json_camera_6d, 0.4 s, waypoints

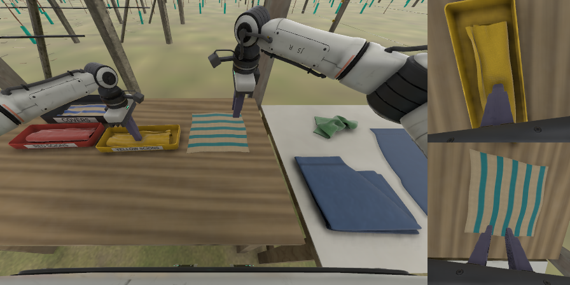R 83 -119 534, 0 52 86, 0 -86 52, 28. L -320 -21 602, 0 65 76, 5 76 -65, 0. Base. Head 0 49. Camera 469, 0 -66 -75
{"right": {"position": [0.083, -0.119, 0.534], "rotation": [-1.000, 0.000, -0.005, -0.002, -0.856, 0.517], "gripper": 0.028}, "left": {"position": [-0.320, -0.021, 0.602], "rotation": [0.999, -0.040, 0.036, 0.053, 0.756, -0.653], "gripper": 0.000}, "base": [0.000, 0.000, 0.000], "head": [0.000, 0.851]}

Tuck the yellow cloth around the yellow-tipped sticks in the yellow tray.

{"right": {"position": [0.083, -0.119, 0.534], "rotation": [-1.000, 0.000, -0.004, -0.002, -0.856, 0.517], "gripper": 0.028}, "left": {"position": [-0.320, -0.013, 0.597], "rotation": [0.999, -0.040, 0.035, 0.053, 0.753, -0.656], "gripper": 0.000}, "base": [0.000, 0.000, 0.000], "head": [0.002, 0.851]}
